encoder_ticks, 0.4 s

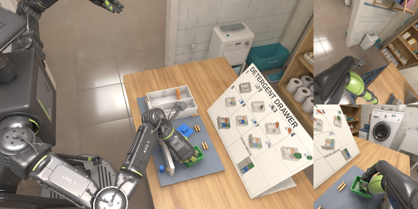R joints 71 43 -71 102 30 -101 133, 586 -266 84, 48 12 -87, 25 -97 0, 1, tips 15 37 125, 24 53 126, 6 54 125, -10 41 66, -22 39 60. L joints 102 98 -68 116 -93 75 -69, 430 431 308, 61 -59 -52, -43 -80 40, 96, tips 15 12 123, 21 -106 124, 4 -106 125, -13 -107 122, -28 -104 102. Torso joints 406. Base. Camera 348 -645 892, 16 61 -78, 97 -25 0
2851,2539,1241,3211,2394,897,3562,1,15,37,125,24,53,126,6,54,125,-10,41,66,-22,39,60,3210,3158,1272,3366,990,2902,1262,96,15,12,123,21,-106,124,4,-106,125,-13,-107,122,-28,-104,102,406,0,0,2048

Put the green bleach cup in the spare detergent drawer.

2862,2539,1250,3214,2403,884,3552,0,17,56,118,22,46,122,6,46,121,-10,41,61,-21,40,56,3210,3158,1272,3366,991,2902,1262,96,15,12,123,21,-106,124,4,-106,125,-13,-107,122,-28,-104,102,406,0,0,2048
